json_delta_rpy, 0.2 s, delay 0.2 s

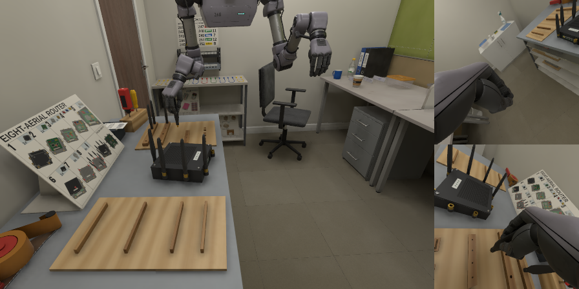R 359 -317 1011, 0 -1 -100, 74 -67 0, 5, tips 15 37 123, 21 56 125, 5 56 125, -12 42 56, -28 40 52. L 467 280 1167, 1 0 -100, -97 25 -1, 0, tips 14 -39 124, 21 -48 125, 5 -49 125, -11 -51 122, -29 -52 109. Base. Camera 1394 -258 1366, -88 11 -47, 14 99 -3

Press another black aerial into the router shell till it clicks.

{"right": {"position": {"x": 48.2, "y": 30.0, "z": 7.2}, "rotation": {"roll": 0.4, "pitch": -0.1, "yaw": 20.3}, "grip": 0.00}}
